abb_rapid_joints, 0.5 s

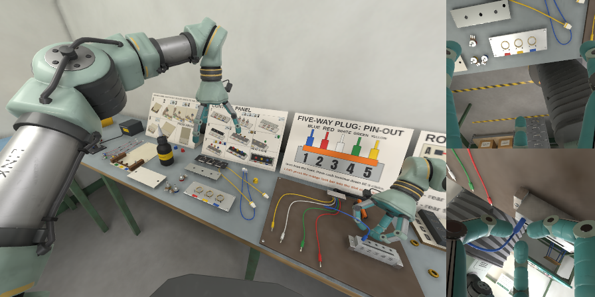R joints 99 63 -117 72 -83 122 -93, 401 -395 57, -44 58 -69, -64 -74 -21, 20, tips 0 -19 133, 15 8 132, -15 10 133. L joints 122 9 -107 54 -101 124 -90, 577 81 295, 0 0 -100, 0 -100 0, 142, tips 0 82 147, 71 -41 147, -71 -41 147. Torso joints 269. Base. Camera 115 5 517, 84 8 -54, 9 -100 0
T_ROB_R: MoveAbsJ [98.7,62.7,-117.3,71.6,-83.0,122.0,-93.1], vmax, fine, tool0;
T_ROB_R: g_MoveTo 19.9;
T_ROB_R: Set_thumb [0.0,-18.9,133.2];
T_ROB_R: Set_index [14.8,8.5,132.2];
T_ROB_R: Set_middle [-15.2,9.5,133.0];
T_ROB_L: MoveAbsJ [122.0,9.4,-107.5,54.2,-101.0,123.6,-90.4], vmax, fine, tool0;
T_ROB_L: g_MoveTo 142.1;
T_ROB_L: Set_thumb [0.0,82.0,146.6];
T_ROB_L: Set_index [71.1,-41.0,146.5];
T_ROB_L: Set_middle [-71.1,-41.1,146.5];
Set_torso [268.9];
Set_base [0.0,0.0,0.0];

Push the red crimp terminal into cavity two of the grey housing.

T_ROB_R: MoveAbsJ [110.5,67.1,-117.2,84.9,-86.3,118.1,-48.7], vmax, fine, tool0;
T_ROB_R: g_MoveTo 20.6;
T_ROB_R: Set_thumb [0.0,-18.2,132.5];
T_ROB_R: Set_index [16.2,9.1,132.2];
T_ROB_R: Set_middle [-16.2,9.0,132.2];
T_ROB_L: MoveAbsJ [122.0,9.5,-107.4,54.4,-101.0,123.5,-90.3], vmax, fine, tool0;
Set_base [0.3,0.0,0.0];
